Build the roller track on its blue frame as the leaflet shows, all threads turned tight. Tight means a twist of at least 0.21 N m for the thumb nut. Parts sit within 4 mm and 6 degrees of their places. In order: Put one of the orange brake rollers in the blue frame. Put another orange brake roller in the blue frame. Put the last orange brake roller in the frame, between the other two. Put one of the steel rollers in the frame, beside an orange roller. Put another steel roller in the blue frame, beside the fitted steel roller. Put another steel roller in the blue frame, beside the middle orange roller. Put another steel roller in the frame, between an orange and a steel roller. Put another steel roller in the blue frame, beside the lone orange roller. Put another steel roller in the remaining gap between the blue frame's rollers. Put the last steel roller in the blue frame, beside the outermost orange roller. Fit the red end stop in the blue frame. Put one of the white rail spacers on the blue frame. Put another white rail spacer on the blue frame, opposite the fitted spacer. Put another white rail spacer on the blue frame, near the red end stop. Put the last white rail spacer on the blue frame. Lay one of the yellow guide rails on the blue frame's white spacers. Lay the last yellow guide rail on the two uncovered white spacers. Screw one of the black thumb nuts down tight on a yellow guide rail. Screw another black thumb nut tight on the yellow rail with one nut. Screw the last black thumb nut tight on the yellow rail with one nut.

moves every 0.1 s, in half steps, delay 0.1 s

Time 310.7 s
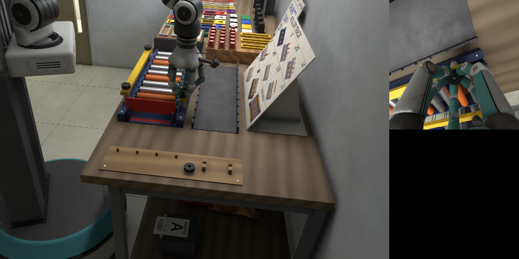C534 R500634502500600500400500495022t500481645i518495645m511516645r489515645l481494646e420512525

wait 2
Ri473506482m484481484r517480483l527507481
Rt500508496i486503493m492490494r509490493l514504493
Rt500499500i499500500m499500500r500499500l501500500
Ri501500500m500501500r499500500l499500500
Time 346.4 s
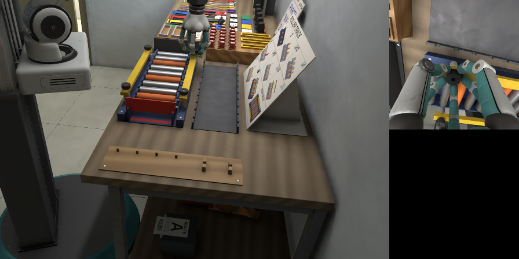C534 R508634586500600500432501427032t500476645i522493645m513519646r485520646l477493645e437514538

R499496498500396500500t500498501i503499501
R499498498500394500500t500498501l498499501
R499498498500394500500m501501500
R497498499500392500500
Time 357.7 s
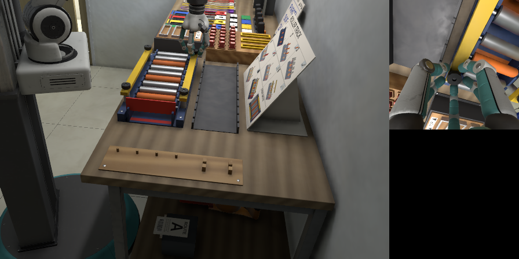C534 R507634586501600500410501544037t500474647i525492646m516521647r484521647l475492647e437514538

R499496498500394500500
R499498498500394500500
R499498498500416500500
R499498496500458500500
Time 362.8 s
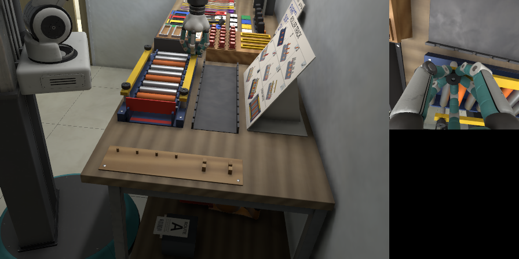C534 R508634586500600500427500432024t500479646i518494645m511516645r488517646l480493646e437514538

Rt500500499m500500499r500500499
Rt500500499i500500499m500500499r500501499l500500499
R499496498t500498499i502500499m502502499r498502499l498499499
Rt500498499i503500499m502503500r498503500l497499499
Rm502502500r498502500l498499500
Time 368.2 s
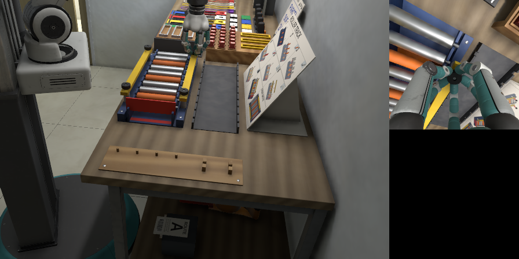C534 R507634586500600500579500438022t500481645i518491646m513515646r489515645l482495645e437514539

R501494497501574497500i474516481m479478481l527503482
R501494497499568498500
R501494497500568500500i475518481m478480481r513477483l528501482
R501494496500568500500
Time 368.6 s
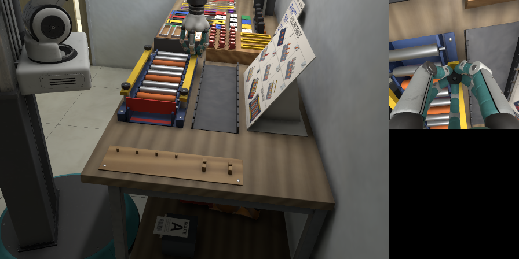C534 R507634586500600500527500404022t500481645i518490646m515513646r491516645l482497645e437514539

R501494496500562500500i475519480m476481480r511476483l529497482
R501494496500538500500
Ri475520480m474483480r509475483l529495481
Rm473484480l530494481
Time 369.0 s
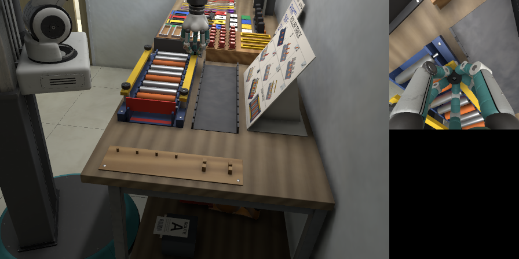C534 R507634586500600500494500400022t500481645i519492646m516512646r493517645l482498645e437514539

hold
R499498498500500500500m472484480r508475483l530494481
hold
Rt501519488m471485480l530495481
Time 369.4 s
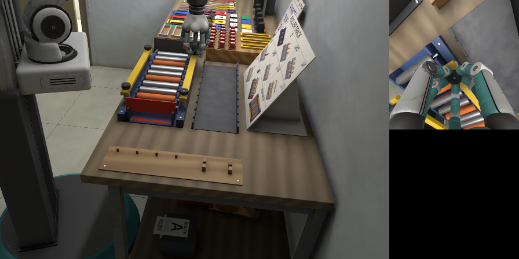C534 R507634586500600500494500400022t500481645i519495646m515512646r492516645l482496645e437514539

Rt501519488i475514481r509474482l526505482
Rt501519488i476513482r510473481l522512484
R499498498500500500500t501518488i476512482m473483480l522514484
hold
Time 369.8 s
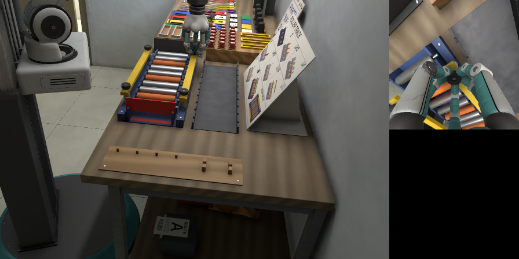C534 R508634586500600500495500400022t500482645i518496645m513514646r490517645l486487644e437514539

Rt501518489i476511483l522514484
Rt501517489i476510483r510472481l522515484
Rt501517490l521516484
R497498497t501509495i487505493m488489492r507486492l512508493
Rt500500499i500501500m500499500r501500500l501500500
Rt500499500i501500500m500501500r499500500l500499500
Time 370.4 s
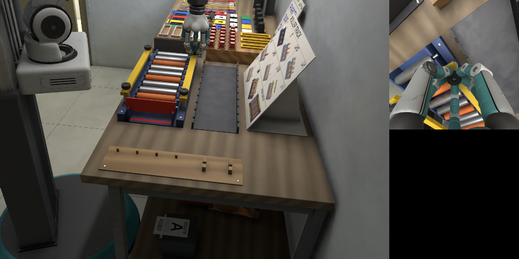C534 R508634587500600500496500400022t500482645i518496645m513514646r490517646l486488644e437515539

Rr499500500l499500500
Rt500500499i500501499m499501499
Rt500499499m499501499r499500499l499500499
Rt500495500i504499500m501505500r496503500l495499500
Rt500490501i509496500m503510500r493506500l489500501
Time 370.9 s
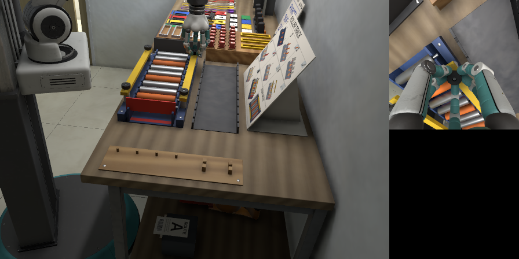C534 R507634586500600500495500400027t500479644i520495646m516515646r489519646l484487645e437514539

Rt500492502i509495500m503510500l489502502
Ri506496501m502505501r497503501l492503502
R499486498500502500500i502498501l496503501
R499466496
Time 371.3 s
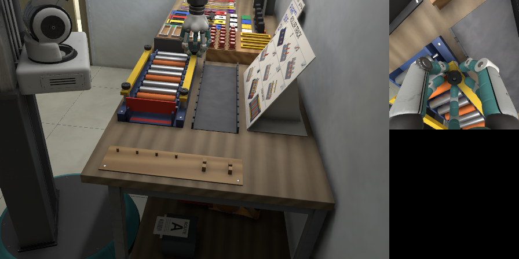C534 R507634586500600500495500400044t500470646i528491646m518525646r483524646l473489646e437515539

R499448496502498499500
R499436496502492499500
R499428496500488500500
R499422498498488501500
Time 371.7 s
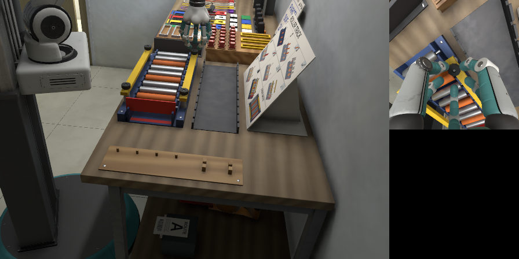C534 R507623586500600501498501400044t500470646i529491647m518524647r483524647l472490646e432511535

R499426498500490500500
R499438498500490500500
R499456496
R499478498
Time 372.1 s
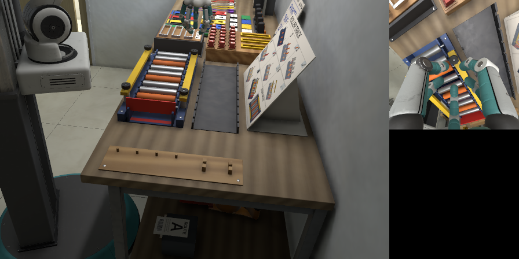C534 R507609586500600500506500400044t500470646i529491647m518524647r483524647l472490647e428508533

R499494498
hold
hold
hold
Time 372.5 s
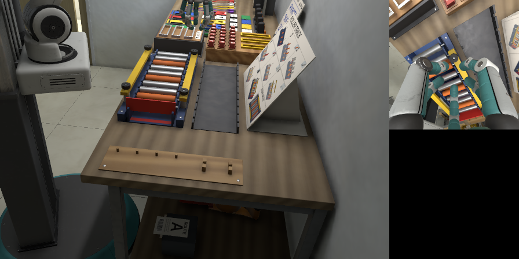C534 R507607586500600500506500400044t500470646i529491647m518524647r483524647l472490647e428508533

hold
hold
hold
hold
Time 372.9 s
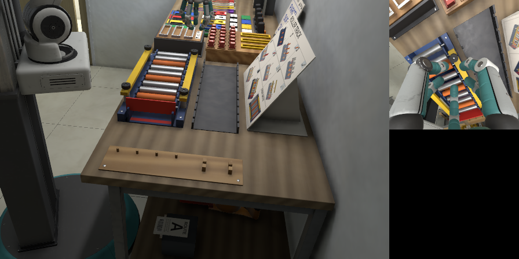C534 R507607586500600500506500400044t500470646i529491647m518524647r483524647l472490647e428508533

hold
hold
hold
hold
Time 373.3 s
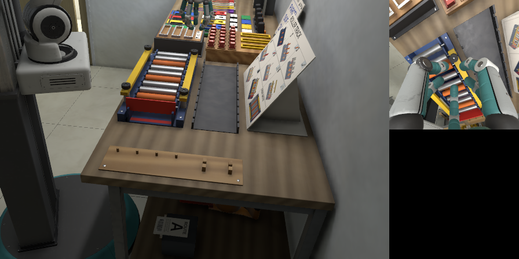C534 R507607586500600500506500400044t500470646i529491647m518524647r483524647l472490647e428508533

done
